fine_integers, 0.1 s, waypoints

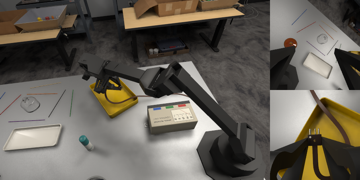R 403 -89 82, 10 -45 -89, -88 38 -29, 21. L 220 472 317, 61 -6 -79, 41 -83 38, 66. Camera -73 -157 568, 67 -2 -74, -10 -99 -7
40297,-8928,8195,15340,-24770,6653,2089,21992,47244,31724,26555,7735,8735,6600

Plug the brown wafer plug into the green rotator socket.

40657,-15010,9195,6242,-27325,8126,1170,22003,47221,31690,26548,7730,8727,6600
